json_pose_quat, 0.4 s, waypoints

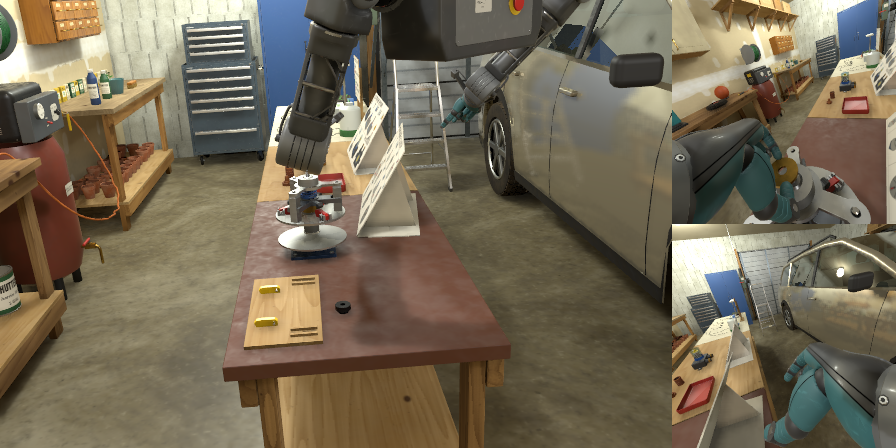R 393 -492 316, 66 15 -73, 23 -97 1, 44, tips 15 6 125, 15 87 126, 7 44 74, -10 41 66. L 537 -25 247, 15 -29 -95, -99 -6 -14, 22, tips 16 -21 106, 17 -72 108, 6 -45 63, -10 -43 56. Base. Camera -783 1052 704, 70 -63 -34, -68 -73 -6
{"right": {"position": [0.393, -0.492, 0.316], "rotation": [0.039, -0.924, -0.109, -0.364], "gripper": 0.044, "thumb": [0.015, 0.006, 0.125], "index": [0.015, 0.087, 0.126], "middle": [0.007, 0.044, 0.074], "ring": [-0.010, 0.041, 0.066]}, "left": {"position": [0.537, -0.025, 0.247], "rotation": [0.052, 0.712, -0.683, 0.155], "gripper": 0.022, "thumb": [0.016, -0.021, 0.106], "index": [0.017, -0.072, 0.108], "middle": [0.006, -0.045, 0.063], "ring": [-0.010, -0.043, 0.056]}, "base": [0.000, 0.000, 0.000]}

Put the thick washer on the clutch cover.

{"right": {"ring": [-0.010, 0.041, 0.065]}, "left": {"position": [0.538, -0.034, 0.246], "gripper": 0.007, "thumb": [0.017, -0.024, 0.106], "index": [0.018, -0.066, 0.106]}}
